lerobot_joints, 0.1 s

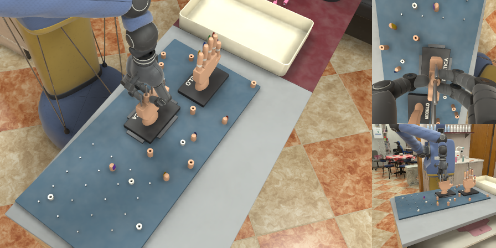R joints 124 25 -116 115 -67 22 -20, 676 -52 158, 2 1 -100, -95 -30 -2, 14, tips 0 -20 158, 15 16 160, -15 16 160. Torso joints 613. Camera 1225 -416 1101, -37 36 -85, 63 78 6
{"j1.pos": 123.8, "j2.pos": 24.9, "j3.pos": -116.0, "j4.pos": 114.9, "j5.pos": -66.8, "j6.pos": 22.1, "j7.pos": -19.6, "grip.pos": 9, "thumb_x.pos": 0.0, "thumb_y.pos": -20.4, "thumb_z.pos": 158.4, "index_x.pos": 15.2, "index_y.pos": 16.4, "index_z.pos": 160.1, "middle_x.pos": -15.2, "middle_y.pos": 16.2, "middle_z.pos": 160.1, "t1.pos": 612.7}

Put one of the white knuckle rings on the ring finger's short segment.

{"j1.pos": 123.8, "j2.pos": 24.9, "j3.pos": -116.0, "j4.pos": 114.8, "j5.pos": -66.8, "j6.pos": 22.0, "j7.pos": -19.7, "grip.pos": 14, "thumb_x.pos": 0.0, "thumb_y.pos": -22.6, "thumb_z.pos": 158.4, "index_x.pos": 15.2, "index_y.pos": 20.8, "index_z.pos": 160.1, "middle_x.pos": -15.2, "middle_y.pos": 21.5, "middle_z.pos": 160.1, "t1.pos": 612.7}
